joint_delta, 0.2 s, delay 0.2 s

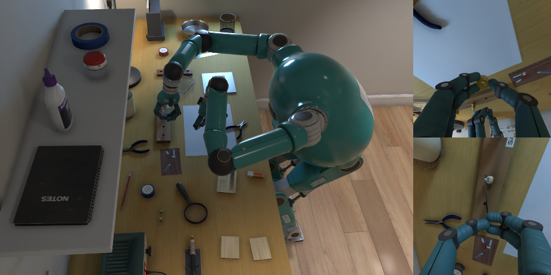R joints 119 42 -64 86 -100 93 56, 599 -15 75, 20 7 -98, -95 -21 -21, 0, tips 0 4 134, 12 15 135, -12 14 135. L joints 112 52 -55 125 -101 99 152, 460 35 83, 28 -13 -95, 53 85 4, 13, tips 0 19 144, 12 -11 147, -12 -11 147. Torso joints 278. Base. Camera 541 1232 1294, -6 -68 -73, -100 8 1

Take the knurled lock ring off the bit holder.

R498498499500497497501500t500517486i500485491m500485491 L500500500500500500500487t500495498i500504499m500507497
